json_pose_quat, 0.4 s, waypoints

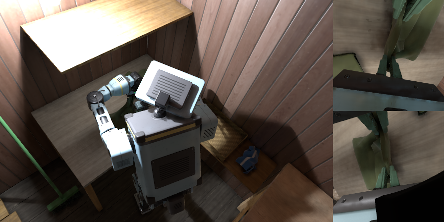R 394 25 126, 18 27 -95, 22 -95 -23, 10. L 496 46 122, -9 21 -97, -21 95 22, 10. Base. Camera -481 331 1446, 50 -30 -81, -38 -92 11
{"right": {"position": [0.394, 0.025, 0.126], "rotation": [0.127, -0.981, -0.098, -0.106], "gripper": 0.010}, "left": {"position": [0.496, 0.046, 0.122], "rotation": [0.034, 0.108, -0.988, -0.109], "gripper": 0.010}, "base": [0.000, 0.000, 0.000]}

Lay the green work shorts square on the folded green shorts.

{"right": {"position": [0.399, 0.001, 0.092], "rotation": [0.158, -0.978, -0.093, -0.101], "gripper": 0.006}, "left": {"position": [0.502, 0.021, 0.086], "rotation": [0.035, 0.108, -0.984, -0.139], "gripper": 0.005}}
